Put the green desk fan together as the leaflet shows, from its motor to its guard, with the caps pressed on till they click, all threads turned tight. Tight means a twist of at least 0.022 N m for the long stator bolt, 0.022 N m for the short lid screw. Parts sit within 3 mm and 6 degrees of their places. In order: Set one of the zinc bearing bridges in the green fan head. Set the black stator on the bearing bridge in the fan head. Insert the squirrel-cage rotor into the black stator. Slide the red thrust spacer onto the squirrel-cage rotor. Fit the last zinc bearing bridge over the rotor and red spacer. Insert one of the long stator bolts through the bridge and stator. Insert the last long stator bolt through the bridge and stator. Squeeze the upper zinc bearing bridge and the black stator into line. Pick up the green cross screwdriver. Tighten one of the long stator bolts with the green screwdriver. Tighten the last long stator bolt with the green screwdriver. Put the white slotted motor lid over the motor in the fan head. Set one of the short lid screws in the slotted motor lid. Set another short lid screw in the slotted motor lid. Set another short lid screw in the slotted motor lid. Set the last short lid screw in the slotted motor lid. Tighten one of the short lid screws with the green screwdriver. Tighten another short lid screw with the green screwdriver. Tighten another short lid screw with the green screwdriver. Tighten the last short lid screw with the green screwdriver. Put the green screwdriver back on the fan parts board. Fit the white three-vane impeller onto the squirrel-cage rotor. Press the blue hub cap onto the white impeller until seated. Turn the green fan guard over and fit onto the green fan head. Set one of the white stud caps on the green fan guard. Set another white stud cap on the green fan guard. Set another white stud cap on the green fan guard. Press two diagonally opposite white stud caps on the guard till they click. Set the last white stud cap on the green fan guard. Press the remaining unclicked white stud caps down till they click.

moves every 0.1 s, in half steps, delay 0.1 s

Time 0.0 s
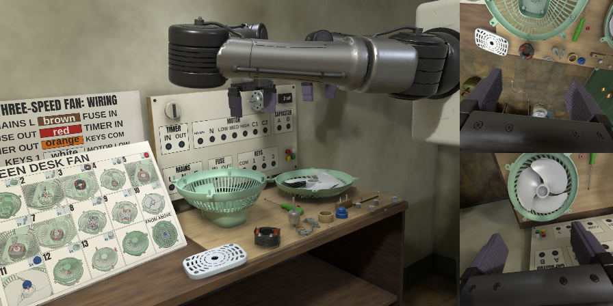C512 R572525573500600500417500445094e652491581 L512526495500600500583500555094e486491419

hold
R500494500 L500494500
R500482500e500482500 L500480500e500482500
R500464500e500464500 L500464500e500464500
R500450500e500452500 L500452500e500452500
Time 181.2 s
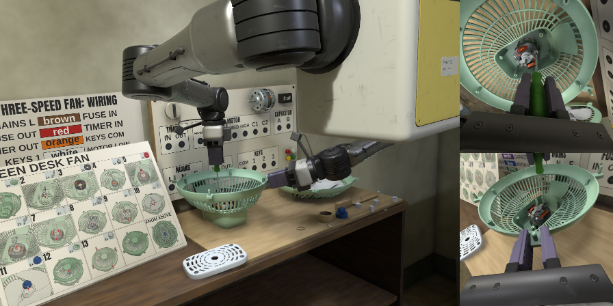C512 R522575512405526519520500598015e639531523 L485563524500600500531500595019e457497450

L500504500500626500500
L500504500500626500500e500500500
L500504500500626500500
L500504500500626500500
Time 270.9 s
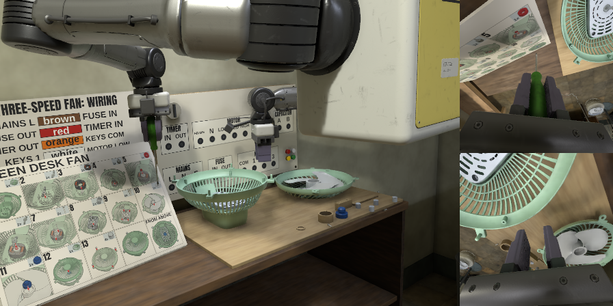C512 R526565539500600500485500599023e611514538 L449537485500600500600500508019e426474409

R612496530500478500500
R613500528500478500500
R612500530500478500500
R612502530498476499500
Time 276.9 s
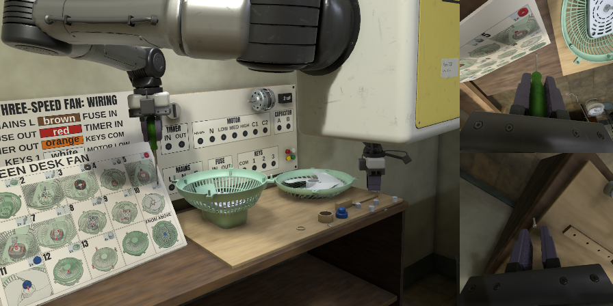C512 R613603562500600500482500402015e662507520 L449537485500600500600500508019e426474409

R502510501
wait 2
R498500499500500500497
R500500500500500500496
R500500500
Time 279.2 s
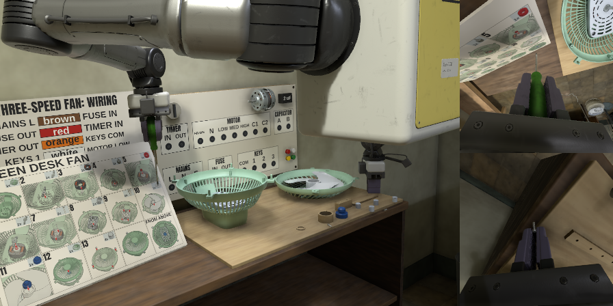C512 R613603561500600500483500401006e662507520 L449537485500600500600500508019e426474409

R453452453500480500508
R438456436500472500500
R430460427500468500500
R429466426498466499500
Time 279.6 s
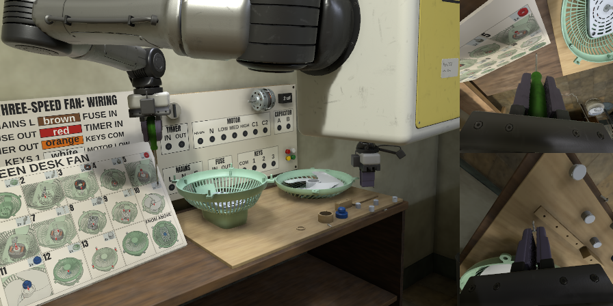C512 R601593549500600501501501400006e664504519 L449537485500600500600500508019e426474409

R427474424497458500500e482506514
R426482423499450502500
R426490423500446500500
R425498420500446500500
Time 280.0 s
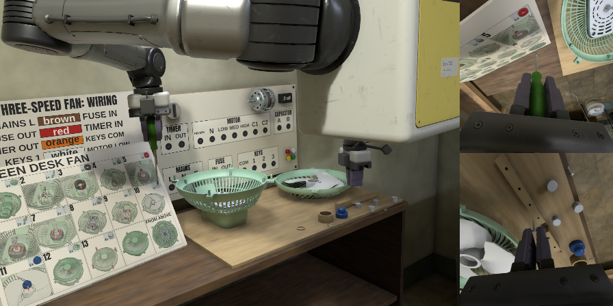C512 R586589533500600500535500406006e659507522 L449537485500600500600500508019e426474409

R424500422500446500500
R424504422500446500500
R426510423500456500500
R426516423497470500500e426554516
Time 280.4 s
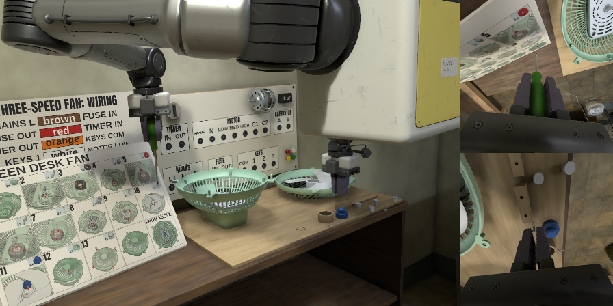C512 R570590516500600501567500425006e647517526 L449537485500600500600500508019e426474409

R426522423497480500500e419556512
R427524425500486500500e417560505
R435528431500490500500e423558498
R446534442500494500500e435550492
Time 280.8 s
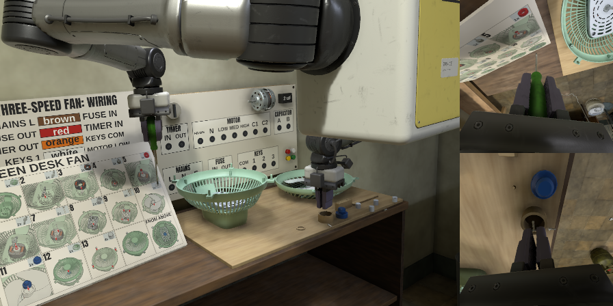C512 R555595501500600500575500434006e630530527 L449537485500600500600500508019e426474409

R469542468500496500500
R489544489
R502528501
R503508502
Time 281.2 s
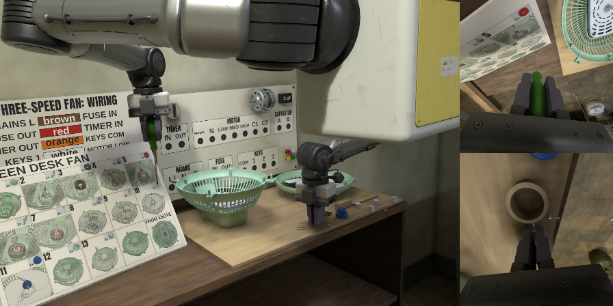C512 R551603496500600500576500435006e625535525 L449537485500600500600500508019e426474409

R503494505
R505484507
R505480507
R505482507
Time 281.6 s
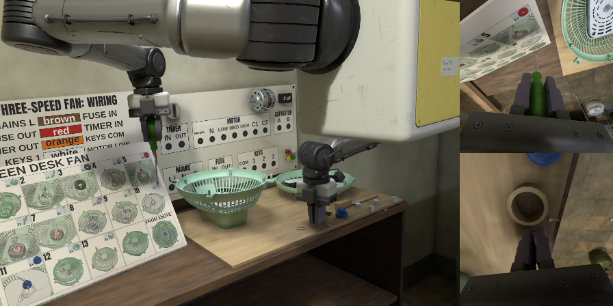C512 R552600497500600500576500435006e626534526 L449537485500600500600500508019e426474409

R507486508
R508490509
R507494508
R502496504
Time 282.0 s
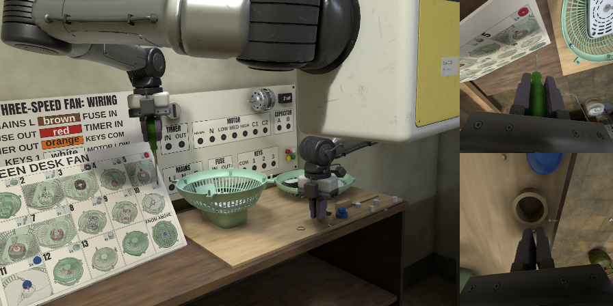C512 R553598499500600500576500435006e628532526 L449537485500600500600500508019e426474409

R497486498
R493476492
R493478492
hold
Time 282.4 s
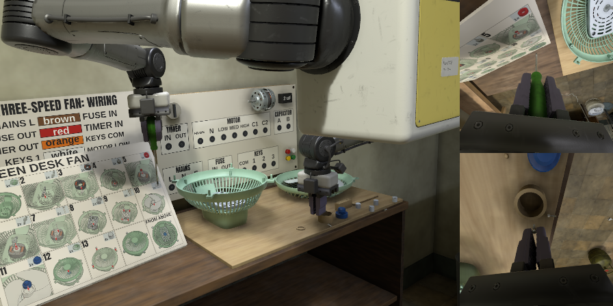C512 R552594498500600500576500435006e627532527 L449537485500600500600500508019e426474409

hold
R500500500
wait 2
R502514501
R503526502
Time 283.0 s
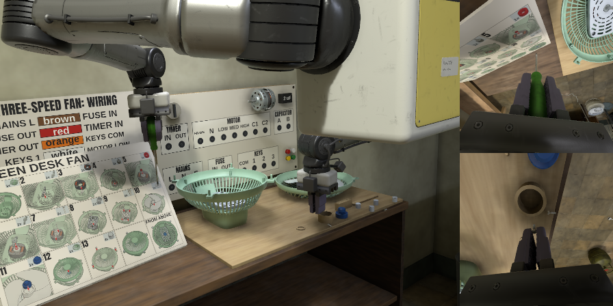C512 R552594498500600500576500435006e627532527 L449537485500600500600500508019e426474409

R506522505
R508510509
hold
R500498503
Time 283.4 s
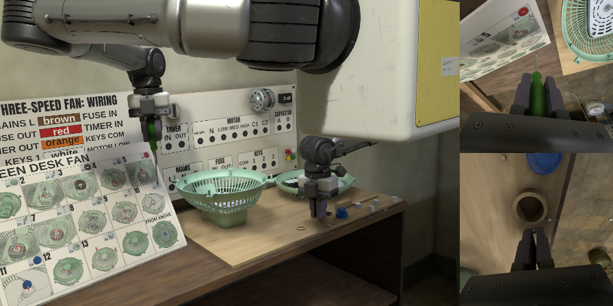C512 R554598499500600500576500435006e628532526 L449537485500600500600500508019e426474409

R495486496e494492508
R493474492
R497478495
R500490497
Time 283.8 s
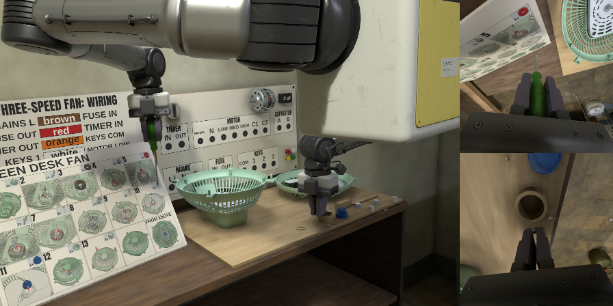C512 R553595498500600500576500435006e627531527 L449537485500600500600500508019e426474409

hold
hold
hold
R486478504502466501500
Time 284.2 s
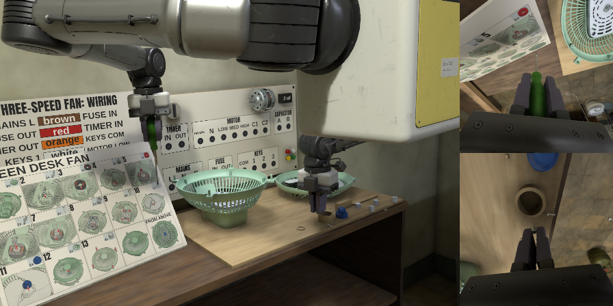C512 R553594498500600500576500435006e627531527 L449537485500600500600500508019e426474409

R474456507502430501500
R469442511502412501500
R469442511503410500500e464456530
R470442509503410500500e462452529
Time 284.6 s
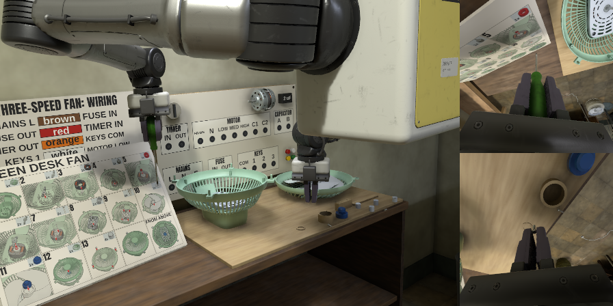C512 R547584500499600501599501486006e621524532 L449537485500600500600500508019e426474409

R467442510503408500500e465454525
R467442510503408500500e463456521
R467446510503410500500e464458520
R464454510503410500500e464460517
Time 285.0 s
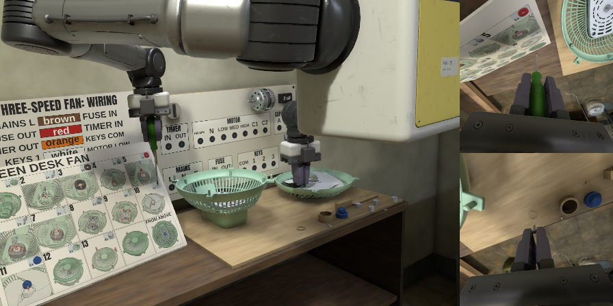C512 R540572502498600503587500550006e613515537 L449537485500600500600500508019e426474409

R463464511503410500500
R466476511504410498500
R473486509506410499500
R477490507506410499500
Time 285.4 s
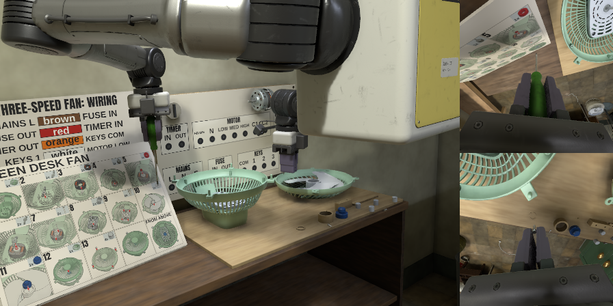C512 R533566504497600504539498592006e607508539 L449537485500600500600500508019e426474409

R474492507504408498500e472472506
R473494509505408497500e468472505
R473496509507408498500e469474504
R473500509505408497500
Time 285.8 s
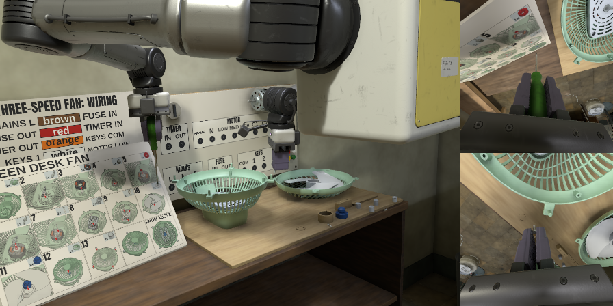C512 R528565506496600506474493596006e601503541 L449537485500600500600500508019e426474409

R471500508505408497500
R470502509505410497500
R473504509508410496500
R474506507508408496500
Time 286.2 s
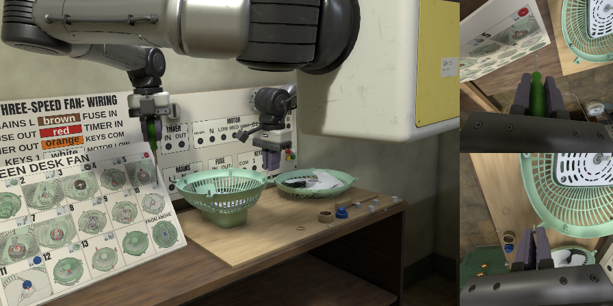C512 R522565507495600507420492560006e595500541 L449537485500600500600500508019e426474409

R471508508507408495500
R461516510508408493500e455484495
R449528516508408493500e449490493
R437550519507412495500e436508485
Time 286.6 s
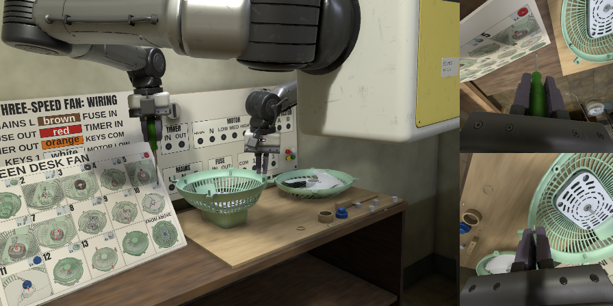C512 R514569510494599508400494497006e586497540 L449537485500600500600500508019e426474409

R433570521507416495500
R442568515508430496500
R457550512507448498500
R477528507503470500500
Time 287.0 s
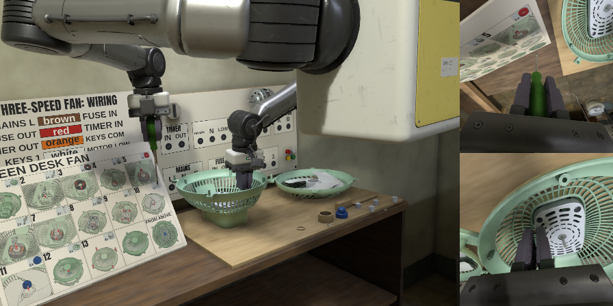C512 R502581513493599510414499449006e574502536 L449537485500600500600500508019e426474409

R489514504500488500500
R496506502500496500500
hold
hold
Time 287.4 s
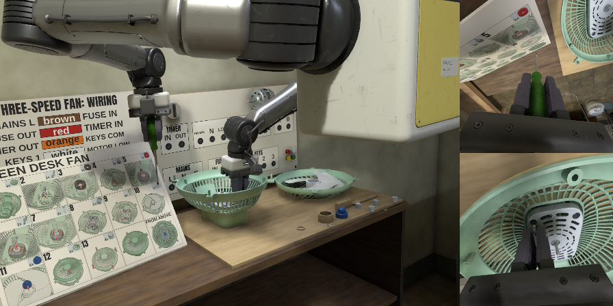C512 R500583514492599509417499444006e573503535 L449537485500600500600500508019e426474409

hold
R502504501
R500508500
R500514500
R500516500
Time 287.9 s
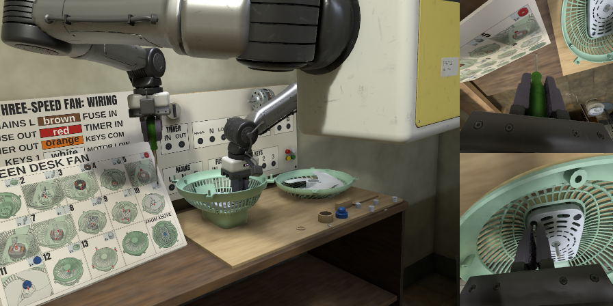C512 R500585514492599509417499444006e573504535 L449537485500600500600500508019e426474409

R502514501
hold
R500502500
hold
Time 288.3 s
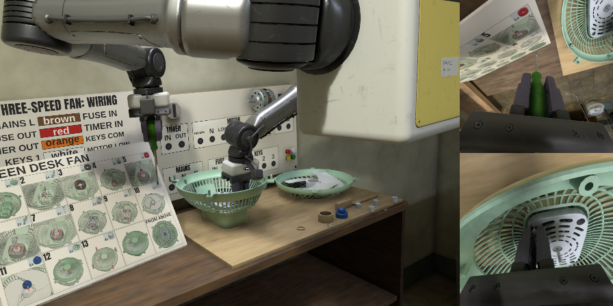C512 R500587514492599509417499444006e573505535 L449537485500600500600500508019e426474409

hold
R500500500500500500510
R500500500500500500507
hold
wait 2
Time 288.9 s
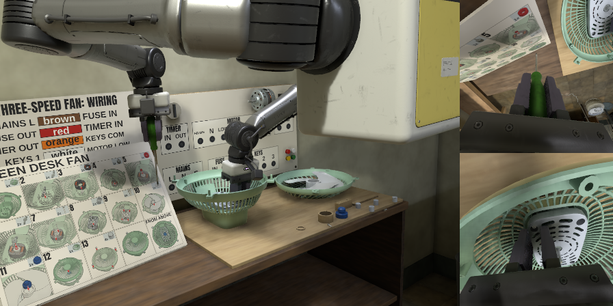C512 R500587514492599509417499444016e573505535 L449537485500600500600500508019e426474409

hold
hold
R500500500500500500496
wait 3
R500484500
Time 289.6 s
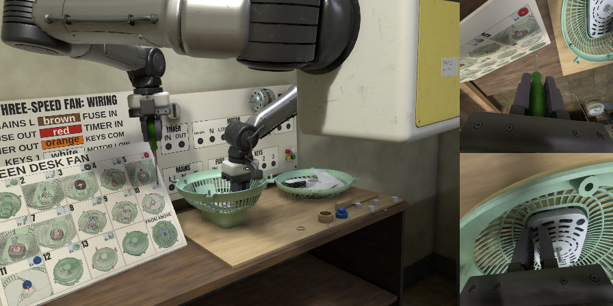C512 R500587514492599509417499444012e573505535 L449537485500600500600500508019e426474409

R500470500
R499460502
R500460500
R500470500
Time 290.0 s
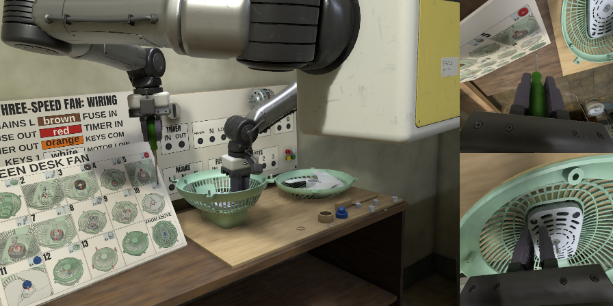C512 R500581514492599509417499444012e574500536 L449537485500600500600500508019e426474409

R500486500
hold
hold
hold
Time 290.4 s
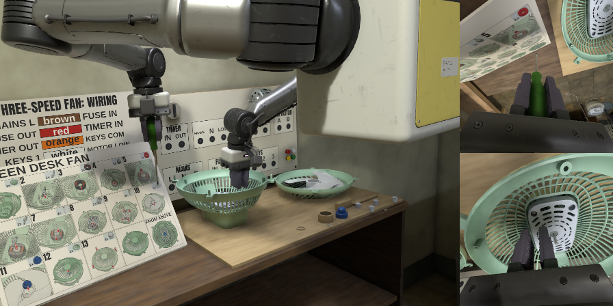C512 R500578514492599509417499444012e574499536 L449537485500600500600500508019e426474409

R527482501501500498504
R556462503500500500507
R579446509500500500500
R591442511500500500510
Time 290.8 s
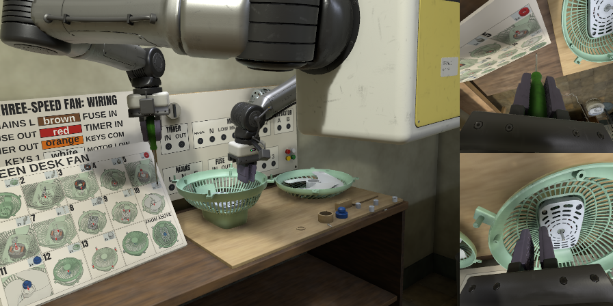C512 R510571515492599510417499444019e584495539 L449537485500600500600500508019e426474409

R595440509
R596444507e595456512
R588456508498506499500
R578468508497518500500
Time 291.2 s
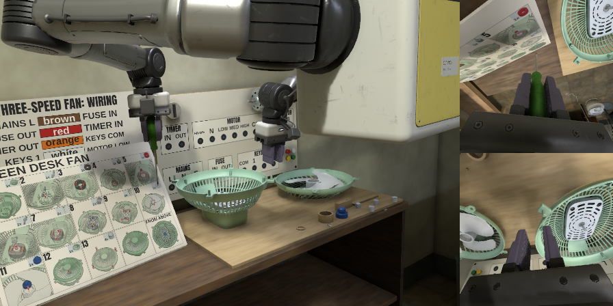C512 R529560517492599510417499445022e604486542 L449536485500600500600500508019e426474409

R563480504494546501500
R550486501492574504503
R544492502491588505500
R545494505492590504500e551502494
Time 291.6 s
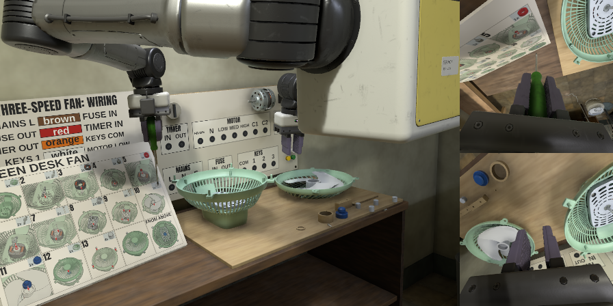C512 R541556517493599508401494488022e617487542 L449537485500600500600500508019e426474409

R546496503492590504500
R545496505492590504500
R545498505492590504500
R546500503493590502500
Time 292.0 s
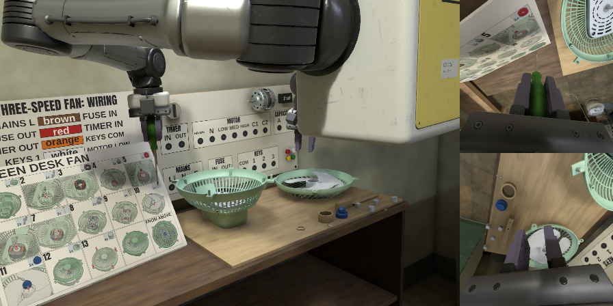C512 R551555518495600506414493551025e628488539 L449536485500600500600500508019e426474409

R547500502494592501500e550506486
R546500503494592501500e548502484
R545500505493590502500e548500482
R545502505494590501500
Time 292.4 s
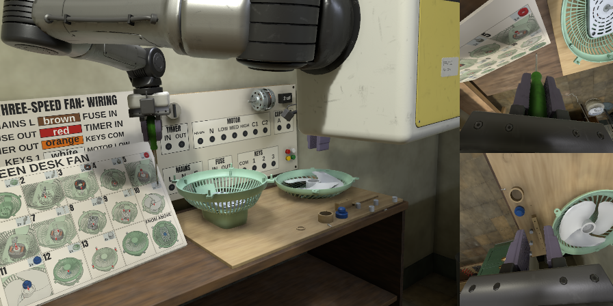C512 R560555519497600504463496593025e639489536 L449537485500600500600500508019e426474409

R546502503494590501500
R544506502496590499500
R543508504496590499500
R542510502497590500500
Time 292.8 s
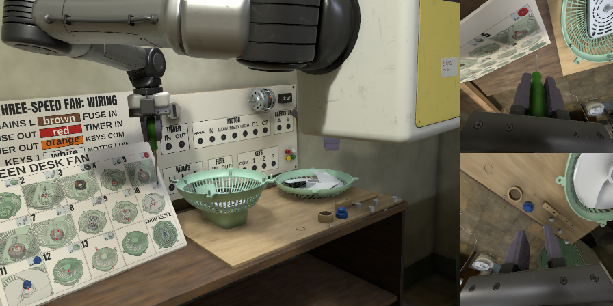C512 R570556520499600501528499596025e649491531 L449537485500600500600500508019e426474409

R542514502498588499500
R546520503497580498500e539498477
R562540506498550499500
R576558507500520500500
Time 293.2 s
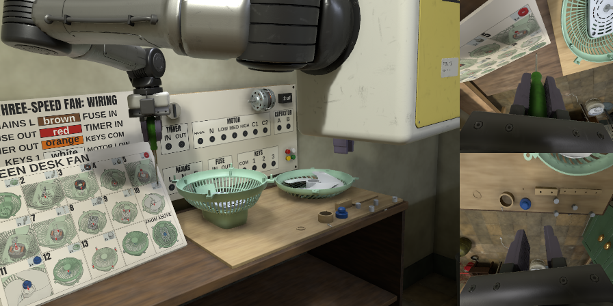C512 R580561521500600500573500568025e658491526 L449537485500600500600500508019e426474409

R580576505
R573584507
R571588507
R569588506
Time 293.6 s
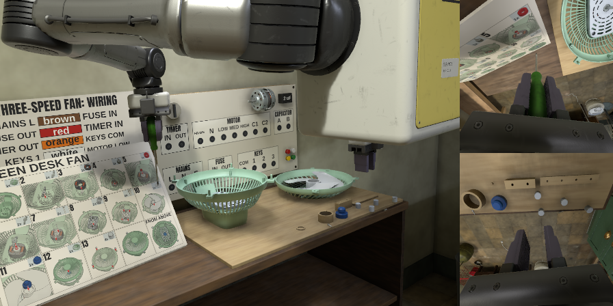C512 R596578522500600500574500567025e667493518 L449536485500600500600500508019e426474409

R569588506
R565584505
R550566504
R534544502
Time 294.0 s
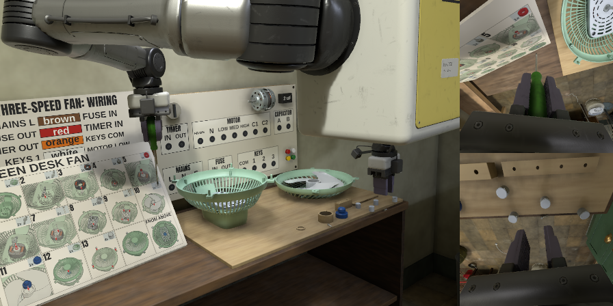C512 R609595523500600500574500567025e670495516 L449537485500600500600500508019e426474409

R519524502
R509510502
hold
hold
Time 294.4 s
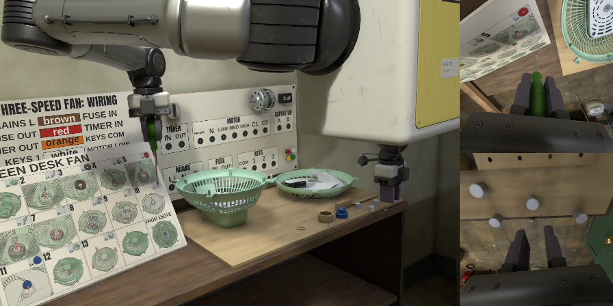C512 R612599523500600500574500567025e670495516 L449537485500600500600500508019e426474409

R500516500500500500497
R501532498499502502496
R500536497
R500528497
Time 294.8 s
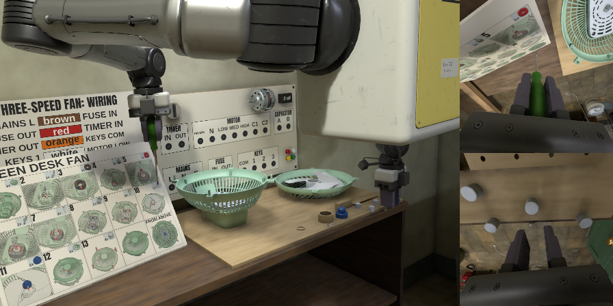C512 R612604523499600500574501567024e667498517 L449537485500600500600500508019e426474409

R500520500e486506512
R502512501
R499506502
R501504498
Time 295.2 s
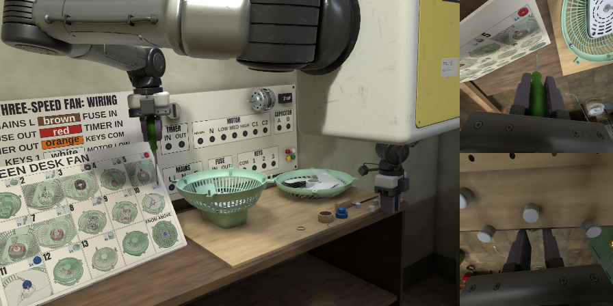C512 R612607523499600500574501567021e665499519 L449537485500600500600500508019e426474409

hold
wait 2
R500500500500500500497
hold
hold
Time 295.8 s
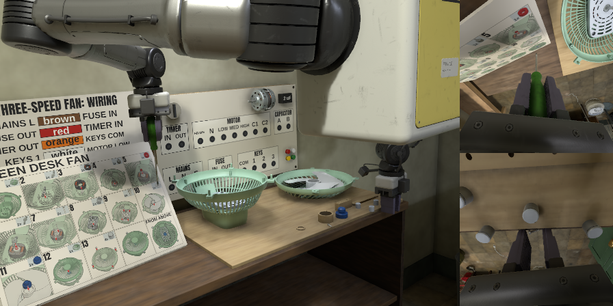C512 R612607523499600500574501567020e665499519 L449537485500600500600500508019e426474409

R500500500500500500497
hold
R500500500500500500497
hold
